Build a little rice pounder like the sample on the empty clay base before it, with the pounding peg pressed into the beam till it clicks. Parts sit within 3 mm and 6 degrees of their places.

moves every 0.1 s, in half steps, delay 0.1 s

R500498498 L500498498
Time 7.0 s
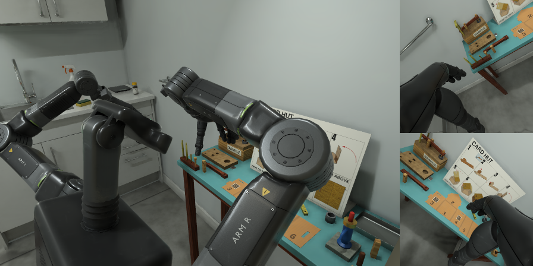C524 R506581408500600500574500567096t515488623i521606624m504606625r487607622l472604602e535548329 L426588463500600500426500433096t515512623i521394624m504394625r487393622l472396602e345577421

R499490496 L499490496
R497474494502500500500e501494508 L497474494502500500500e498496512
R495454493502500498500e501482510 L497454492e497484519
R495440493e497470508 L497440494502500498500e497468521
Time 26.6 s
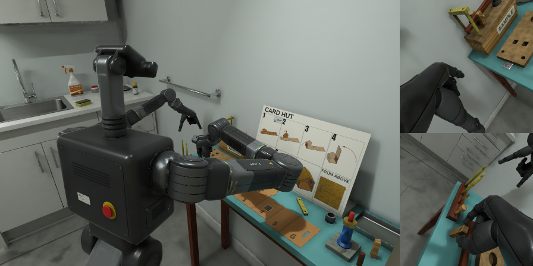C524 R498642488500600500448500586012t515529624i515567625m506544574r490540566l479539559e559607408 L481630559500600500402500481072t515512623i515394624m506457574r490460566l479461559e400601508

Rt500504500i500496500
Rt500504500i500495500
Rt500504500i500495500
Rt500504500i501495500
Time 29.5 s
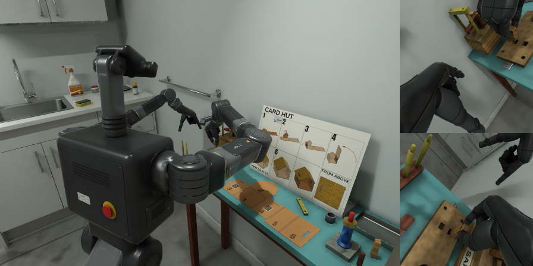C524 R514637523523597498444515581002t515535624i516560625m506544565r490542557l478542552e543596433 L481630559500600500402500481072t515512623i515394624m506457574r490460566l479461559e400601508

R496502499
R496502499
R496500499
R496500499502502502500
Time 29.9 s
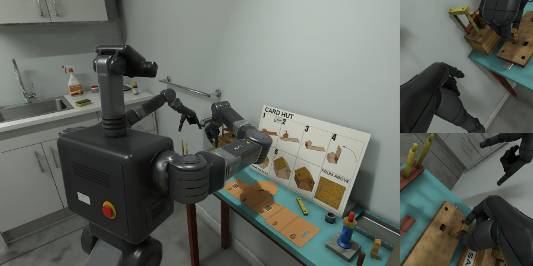C524 R513638523522597499443514581002t515535624i516560625m506544565r490542557l478542552e543597433 L481630559500600500402500481072t515512623i515394624m506457574r490460566l479461559e400601508

R500500498503500508500
R508500497502500514500
R514500496503500518500
R513502494503500520500
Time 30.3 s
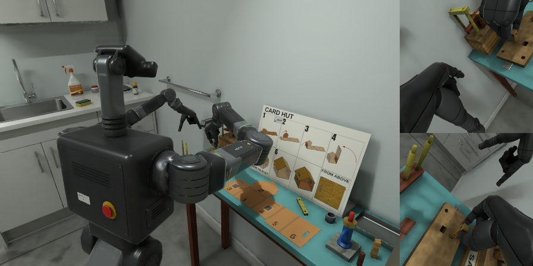C524 R513638523518598500443510582002t515535624i516560625m506544565r490542557l478542552e543598432 L481630559500600500402500481072t515512623i515394624m506457574r490460566l479461559e400601508

R513502494505500520500
R514500496505500518500
R512500496502500514500
R508500497501500510500
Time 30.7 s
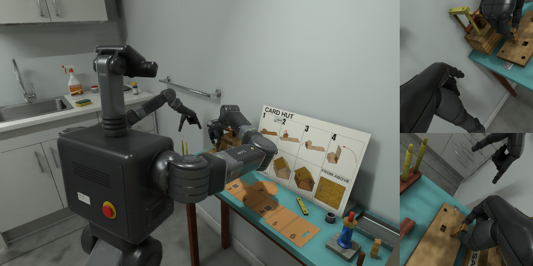C524 R515639523505600502443501582002t515535624i516560625m506544565r490542557l478542552e546602429 L481630559500600500402500481072t515512623i515394624m506457574r490460566l479461559e400601508

R504498497501500506500
hold
hold
hold
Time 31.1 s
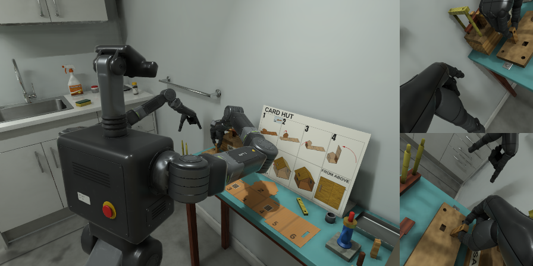C524 R516639523500600503442498582002t515535624i516560625m506544565r490542557l478542552e546603428 L481630559500600500402500481072t515512623i515394624m506457574r490460566l479461559e400601508

R499502496
R499506496502500502500
R501510496503500504500e503504495
R501508496503500504500
hold
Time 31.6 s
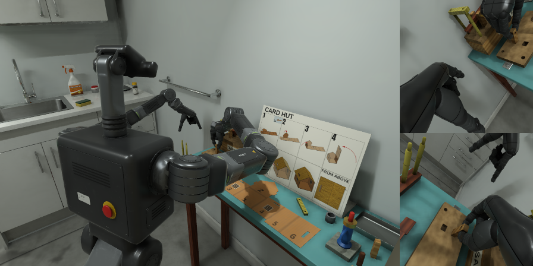C524 R516641523499600503442497582002t515535624i516560625m506544565r490542557l478542552e546604427 L481630559500600500402500481072t515512623i515394624m506457574r490460566l479461559e400601508

R499500496500500502500
hold
hold
hold
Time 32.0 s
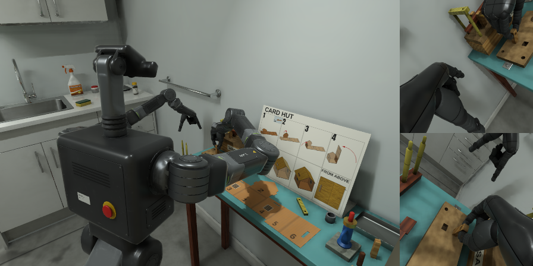C524 R516641522498600504443496582002t515535624i516560625m506544565r490542557l478542552e547604427 L481630559500600500402500481072t515512623i515394624m506457574r490460566l479461559e400601508

Rt501504499i501497499
Rt500499500i500499500
Ri500501500
Rt500498500i500501500
Rt500498500i500502500
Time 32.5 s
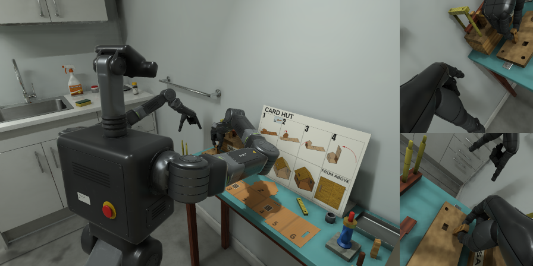C524 R516642522498600504443496582004t515534624i516561625m506544565r490542557l478542552e547604427 L481630559500600500402500481072t515512623i515394624m506457574r490460566l479461559e400601508

R500496498t500497500i499503500
Rt500493500i499507500m500499503r500498502l500499501
Rt500493500i499505500m500499505r500499504l501497503
Rm500500504l501498504
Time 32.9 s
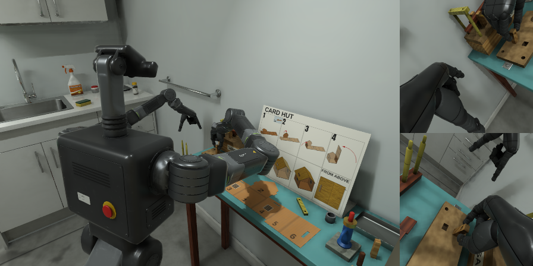C524 R516642522498600504443496582011t515529624i515566625m507543566r490541558l478541553e547604427 L481630559500600500402500481072t515512623i515394624m506457574r490460566l479461559e400601508

Ri500501500m500500502r500500502l501498503
Rm500500502r500500502l500501504
Rm500500502l500501503
Rm500500502r499500502l500500503
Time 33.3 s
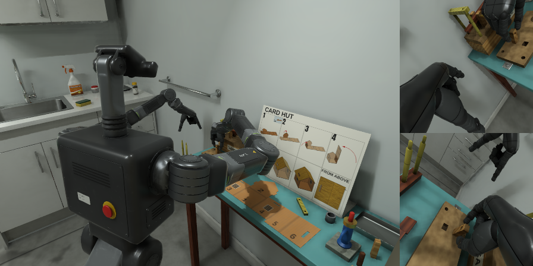C524 R516642523498600504443496582016t515525624i515569625m507543570r491541562l479539558e547604427 L481630559500600500402500481072t515512623i515394624m506457574r490460566l479461559e400601508

Rm500500502r499500502
Rm500500502r500500502
Rm500500502r500500502
Rm500500502
R500496498t500499500i500501500m500501502r500499501
R500492498
R500482498
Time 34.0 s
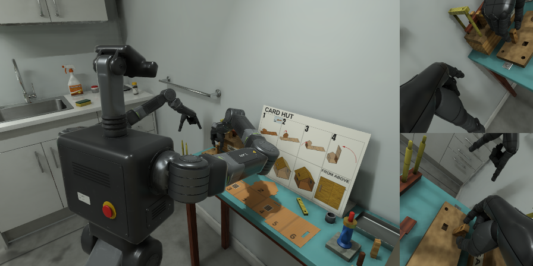C524 R516641523498600504443496582017t515525624i515569625m507543574r490540566l479539560e547604427 L481630559500600500402500481072t515512623i515394624m506457574r490460566l479461559e400601508

R501466496
R505448493500504500500
R516426484500510498500
R525410474499514496500
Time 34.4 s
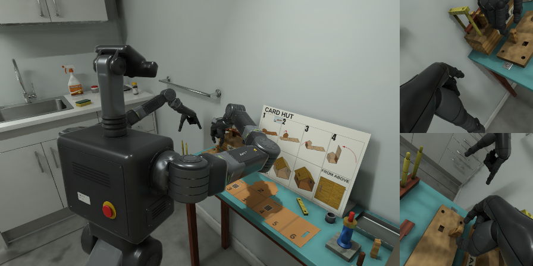C524 R517634522498600504444496583017t515524624i515570625m507544574r490540566l479539560e548602427 L481630559500600500402500481072t515512623i515394624m506457574r490460566l479461559e400601508

R535402461499518496500
R541406448499522496500
R549420434499524496500e545458447
R554436426499522494500e546464437
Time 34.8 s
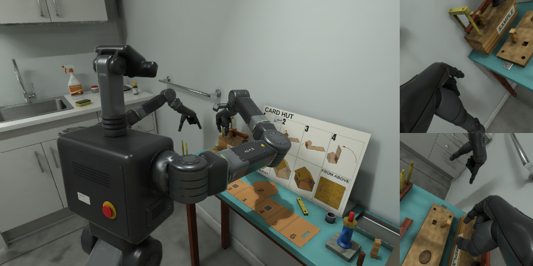C524 R524617514502600504455497589017t515524624i515570625m507544574r490540566l479539560e554593422 L481630559500600500402500481072t515512623i515394624m506457574r490460566l479461559e400601508

R560452413497522494500
R563462404497522496500
R566478394497524496500
R569488387497524496500
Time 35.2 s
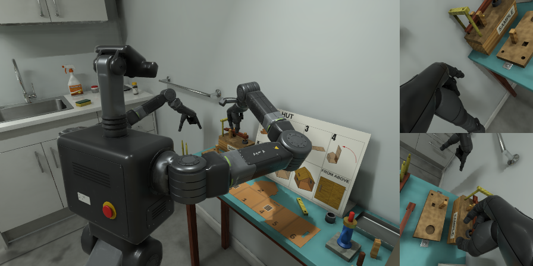C524 R536608497505600503469499595017t515524624i515570625m507544574r490540566l479539560e563588407 L481630559500600500402500481072t515512623i515394624m506457574r490460566l479461559e400601508

R569494385499522494500
R569494385497522494500e524494385
R570494383497522496500e516492383
R569494385497522496500e507492382
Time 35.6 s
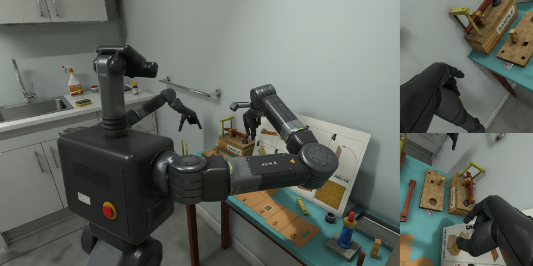C524 R550606475509600501485501599017t515524624i515570625m507544574r490540566l479539560e570588385 L481630559500600500402500481072t515512623i515394624m506457574r490460566l479461559e400601508

R568496383497522496500e499494379
R569494385497522494500e490488384
R569492385497524494500
R569492385499524494500 L498498498
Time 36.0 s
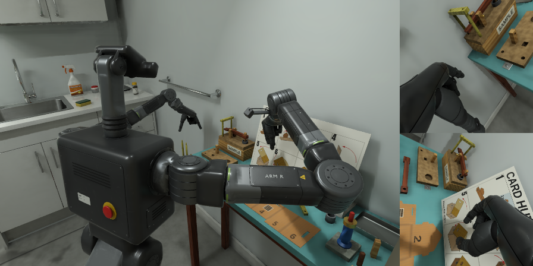C524 R564606452512599498500502600017t515524624i515570625m507544574r490540566l479539560e570586360 L481630559500600500402500481072t515512623i515394624m506457574r490460566l479461559e400601508

R569494385499522496500
R569494385497522496500
R569494385497522494500
R569494385497524494500
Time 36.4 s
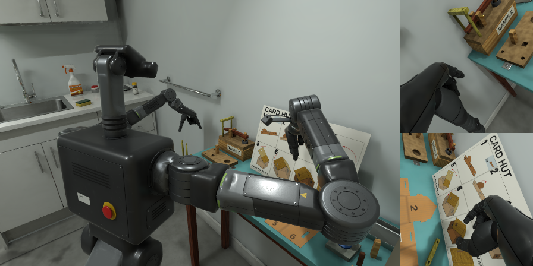C524 R578605430515599496516502599017t515524624i515570625m507544574r490540566l479539560e563584338 L481630558500600500402500481072t515512623i515394624m506457574r490460566l479461559e400601508

R568494383497524494500
R567494386499522496500e448492431
R567496387499522494500
R567502391499522494500
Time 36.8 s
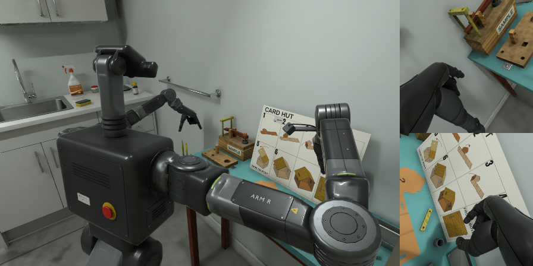C524 R592604407517598493531502595017t515524624i515570625m507544574r490540566l479539560e553581321 L481630558500600500402500481072t515512623i515394624m506457574r490460566l479461559e400601508

R562514396497524494500
R559528403497524494500
R552544412499524494500
R549558420499522494500
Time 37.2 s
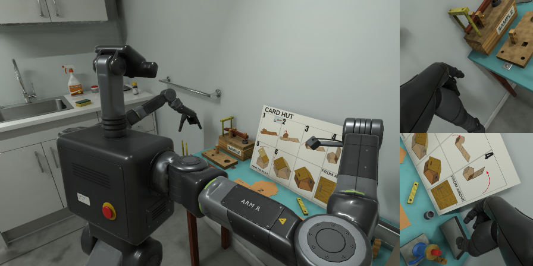C524 R605608387519598489546501589017t515524624i515570625m507544574r490540566l479539560e543580311 L481630559500600500402500481072t515512623i515394624m506457574r490460566l479461559e400601508

R542574429499522494500e471500478
R538586438497522494500e477504483
R529590451499520496500e484504488
R521584465499516496500e493502495
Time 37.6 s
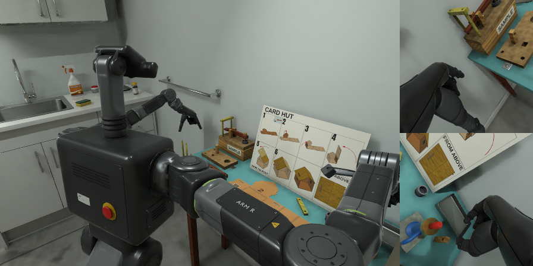C524 R614624374520597485558501581017t515524624i515570625m507544574r490540566l479539560e537579306 L481630558500600500402500481072t515512623i515394624m506457574r490460566l479461559e400601508

R513564478
R505538489500504498500
R499516496500502498500
hold
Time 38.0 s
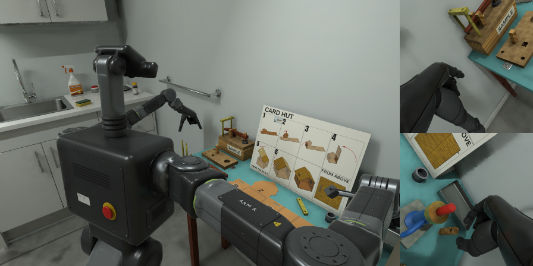C524 R616636370520597484563500577017t515524624i515570625m507544574r490540566l479539560e536580305 L481630558500600500402500481072t515512623i515394624m506457574r490460566l479461559e400601508

hold
hold
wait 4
R498496500500496500500
R496498501500488500500
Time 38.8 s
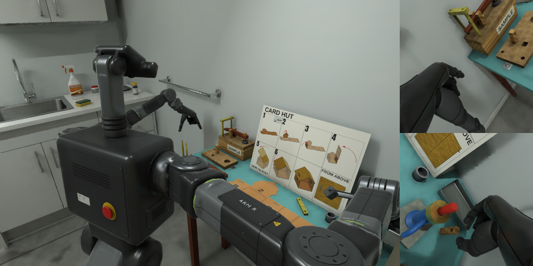C524 R616636370521597484563500577017t515524624i515570625m507544574r490540566l479539560e536580305 L481630558500600500402500481072t515512623i515394624m506457574r490460566l479461559e400601508

R496502501500478500500
R496508501500470500500
R496516501500470502500
R496524501500478500500
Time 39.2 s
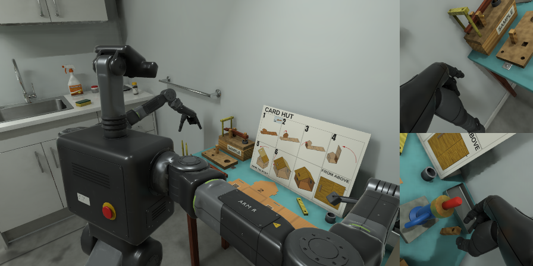C524 R616637370523597487551500586017t515524624i515570625m507544574r490540566l479539560e536580305 L481630558500600500402500481072t515512623i515394624m506457574r490460566l479461559e400601508

R496522501500488500500
R496518501
hold
hold
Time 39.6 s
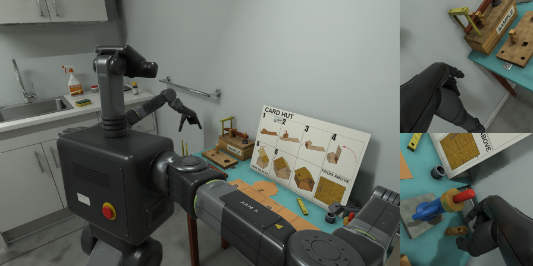C524 R616642370523597489544500590017t515524624i515570625m507544574r490540566l479539560e536582305 L481630558500600500402500481072t515512623i515394624m506457574r490460566l479461559e400601508

R498498498
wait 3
R498496500t501503500i500497500
Rt501505500i500495500
Rt500505500i500495500
Rt500504500i500495500
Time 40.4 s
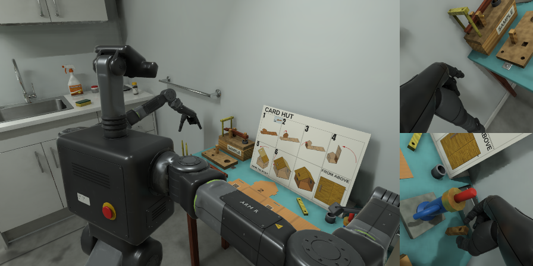C524 R616642370523597489544500590014t515527624i515567626m507544574r490540566l479539560e536582305 L481630558500600500402500481072t515512623i515394624m506457574r490460566l479461559e400601508

Rt499504500i500495500
Rt500503500i501494500
Rt500504500i501494500
Rt500504500i500494500
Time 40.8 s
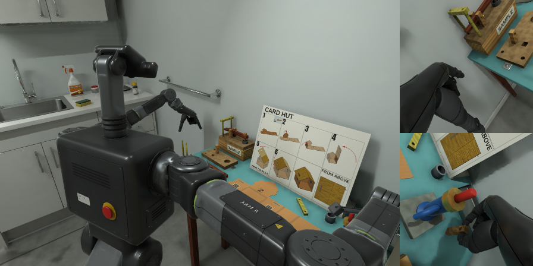C524 R616642370523597489544500590006t515532624i516561626m507544574r490540566l479539560e536582305 L481630558500600500402500481072t515512623i515394624m506457574r490460566l479461559e400601508

Rt500501500i500498500
Rt501505498i501494497m500500498r500500499l500500499
Rt501507498i501493497m500500497r500500497l501500497
R498490500t501509498i501492498m500500497
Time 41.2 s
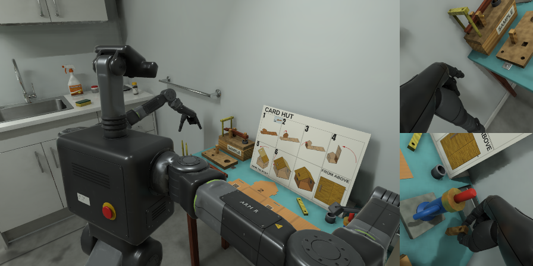C524 R616642370523597489544500590004t515532625i516558626m507544574r490540566l479539560e536582305 L481630558500600500402500481072t515512623i515394624m506457574r490460566l479461559e400601508

R496478503m500500497r500500497l501501497
R495452507500496498500i501492498m500500497r500500497l501500497
R490426516498492498500m500500497l500500498
R484404529498486498500m500500497r500500497l500500498e505502503
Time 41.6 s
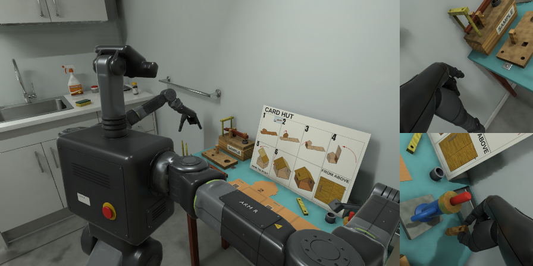C524 R616638371523597489543500590003t515533625i516558626m507544570r490540562l479539556e536581305 L481630558500600500402500481072t515512623i515394624m506457574r490460566l479461559e400601508

R476398542498484498500
R465404555497482496500m500500497r500501498l500501498
R456416563497480496500
R446436572495480497500
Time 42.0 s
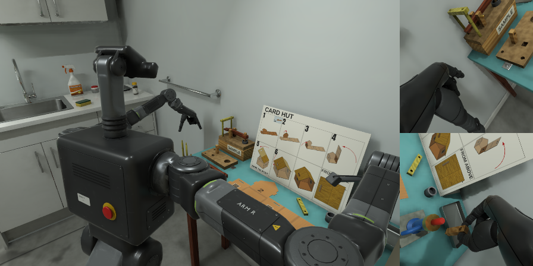C524 R612620378526596490534501594003t515533625i516558626m507544567r490540559l479540553e538581306 L481630558500600500402500481072t515512623i515394624m506457574r490460566l479461559e400601508

R437452580497480496500m500501499r500501499l500501499
R426470591497480496500
R421484596497482496500e537504533
R414496603497482496500e544510540
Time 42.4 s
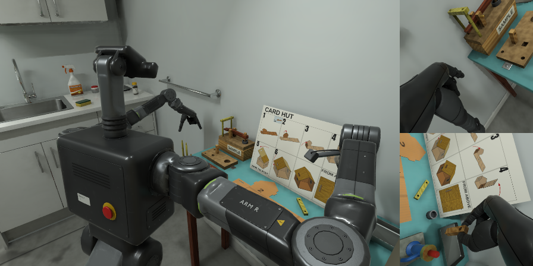C524 R600610394530595492521502598003t515533625i516558626m507545565r490541558l478541552e542580310 L481630559500600500402500481072t515512623i515394624m506457574r490460566l479461559e400601508

R412500603497480496500
R408502606498480498500
R408502606498480498500
R410502606497480496500
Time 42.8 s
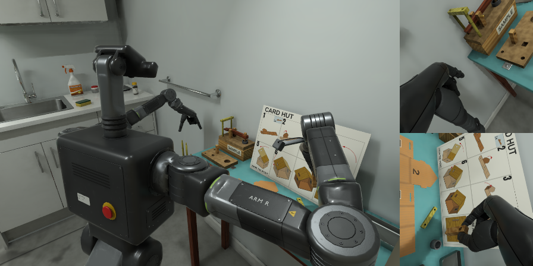C524 R583610414533594493508504600003t515533625i516558626m507545565r490541557l478541552e552581320 L481630558500600500402500481072t515512623i515394624m506457574r490460566l479461559e400601508

R410502604497480496500
R410502604497482496500
R410500604497482496500
R410502606497480496500e543514635
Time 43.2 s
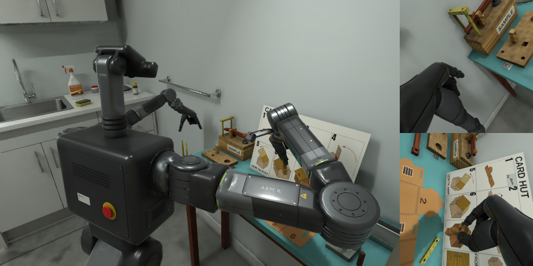C524 R566611435536593496495506600003t515533625i516558626m507545565r490541557l478541552e564584339 L481630559500600500402500481072t515512623i515394624m506457574r490460566l479461559e400601508

R408502606499480496500
R408502606499480496500
R408502604497480496500
R410502604497480496500
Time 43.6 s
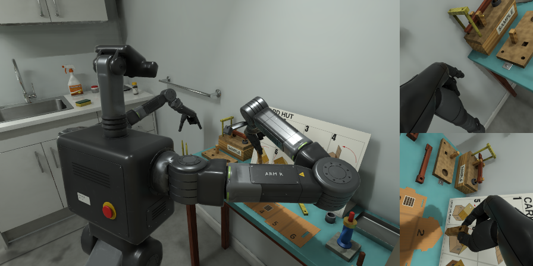C524 R549612456539592500482508598003t515533625i516558626m507545565r490541557l478541552e571587367 L481630559500600500402500481072t515512623i515394624m506457574r490460566l479461559e400601508

R408500606497480496500e479498648
R410502606497480496500e469494638
R410502604497480496500e460494629
R415506601499480496500e450498618
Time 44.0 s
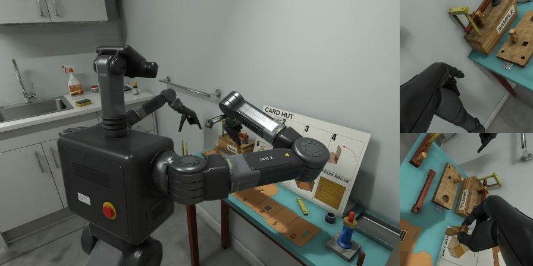C524 R532612477541591502469511595003t515533625i516558626m507545565r490541557l478541552e567587396 L481630559500600500402500481072t515512623i515394624m506457574r490460566l479461559e400601508

R417512601499480496500e445500609
R429524599499480496500
R439536596499480496500
R454552589500482498500
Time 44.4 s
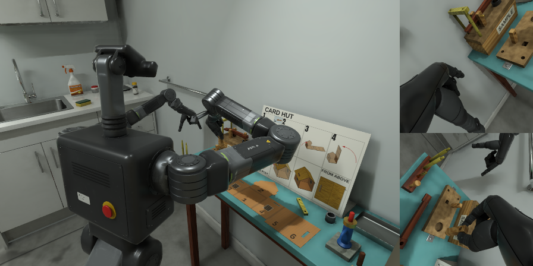C524 R515615497543590506458514589003t515533625i516558626m507545565r490541557l478541552e557587418 L481630559500600500402500481072t515512623i515394624m506457574r490460566l479461559e400601508

R465562582500482498500
R479570568500484498500
R488566554500486498500t500507498r499501500
R497554533500490498500
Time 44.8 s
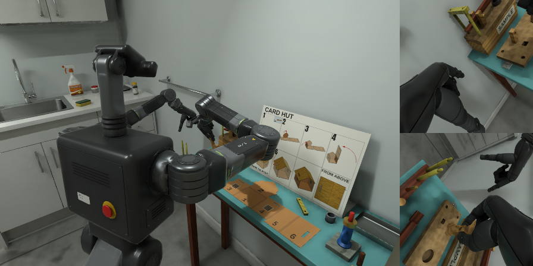C524 R508626514543590509448516584003t515533625i516558626m507545565r490541557l478541552e547592429 L481630559500600500402500481072t515512623i515394624m506457574r490460566l479461559e400601508

R500536516
R503518504502498500500
R502506500
hold
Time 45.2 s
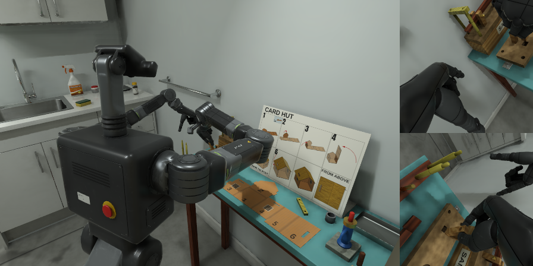C524 R507635519544589511444517581003t515533625i516558626m507545565r490542557l478541552e544596432 L481630559500600500402500481072t515512623i515394624m506457574r490460566l479461559e400601508

hold
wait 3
R503498495
hold
hold
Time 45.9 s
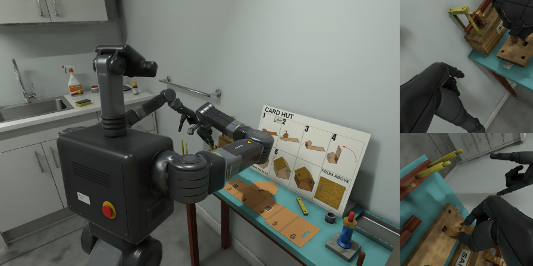C524 R507635519544589511444517581003t515533625i516558626m507545565r490542557l478541552e544596431 L481630559500600500402500481072t515512623i515394624m506457574r490460566l479461559e400601508

hold
R499500496
R499502496500500502500
R500506498503498506500
R500508498
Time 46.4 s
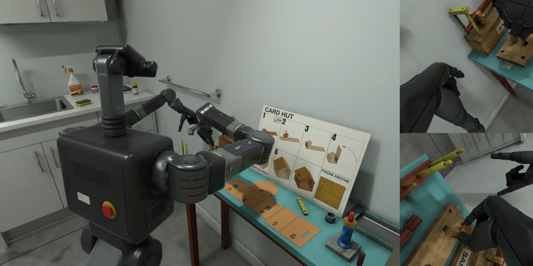C524 R507636519543589511444517581003t515533625i516558626m507545565r490542557l478541552e544597431 L481630559500600500402500481072t515512623i515394624m506457574r490460566l479461559e400601508

R500508498503500504500
R498504498
R496502499
R494500499
